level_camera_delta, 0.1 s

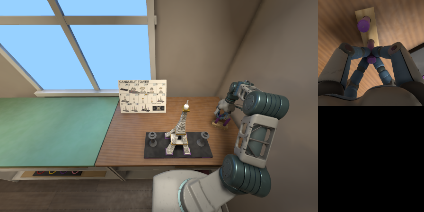R 475 641 528, 0 100 0, -98 0 -18, 13, tips 0 -15 156, 16 0 156, 0 17 157, -16 0 156. Base. Head 0 45. Camera 753, 0 71 71, 100 0 0

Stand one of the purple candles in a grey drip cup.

R500482500500500500487t500522486i468500477m500466475r531500478 B500500500
